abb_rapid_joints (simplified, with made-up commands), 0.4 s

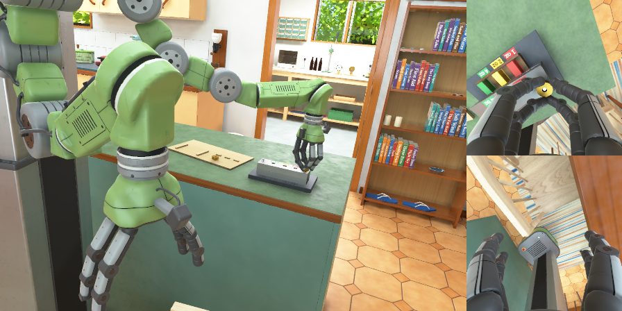R joints 36 -40 72 87 107 164 -161, 327 -373 166, 2 0 -100, -62 -79 -1, 126, tips 18 -74 147, 18 74 147, -18 74 147, -18 -74 147. L joints 18 29 28 39 140 118 -107, 599 370 86, -1 0 -100, 66 -75 0, 6, tips 16 16 149, 18 -6 144, -18 0 142, -18 11 147. Torso joints 786. Base. Camera 472 -724 474, -11 94 -33, 99 14 8
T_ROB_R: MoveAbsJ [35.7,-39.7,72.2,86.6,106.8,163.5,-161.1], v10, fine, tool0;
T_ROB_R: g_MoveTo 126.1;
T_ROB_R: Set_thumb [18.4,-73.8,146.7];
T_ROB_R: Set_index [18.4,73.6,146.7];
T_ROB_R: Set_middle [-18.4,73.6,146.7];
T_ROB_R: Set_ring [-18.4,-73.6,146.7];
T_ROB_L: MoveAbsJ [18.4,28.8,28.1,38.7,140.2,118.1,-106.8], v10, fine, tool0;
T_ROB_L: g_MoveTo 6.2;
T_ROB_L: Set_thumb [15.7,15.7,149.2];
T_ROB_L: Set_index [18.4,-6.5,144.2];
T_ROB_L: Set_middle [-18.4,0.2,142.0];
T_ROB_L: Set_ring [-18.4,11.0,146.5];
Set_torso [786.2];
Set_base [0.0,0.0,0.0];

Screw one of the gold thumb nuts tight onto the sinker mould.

T_ROB_R: MoveAbsJ [35.6,-39.6,72.3,86.5,106.7,163.6,-161.0], v10, fine, tool0;
T_ROB_L: MoveAbsJ [18.6,28.1,29.5,36.8,141.6,115.9,-126.1], v20, fine, tool0;
T_ROB_L: g_MoveTo 0.0;
T_ROB_L: Set_thumb [13.6,17.9,151.5];
T_ROB_L: Set_index [18.4,8.5,137.3];
T_ROB_L: Set_middle [-18.4,-9.8,145.9];
T_ROB_L: Set_ring [-18.4,2.8,142.9];
Set_base [0.1,-0.1,0.0];
